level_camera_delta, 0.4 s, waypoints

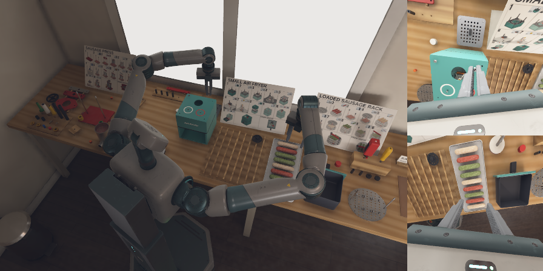R 401 1128 849, 0 100 0, 80 0 -61, 62. L -14 1167 1253, -1 100 0, 100 1 -7, 8. Base. Camera 1446, -3 78 62, 100 4 0

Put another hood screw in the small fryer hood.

R500500500 L522518492500500499492
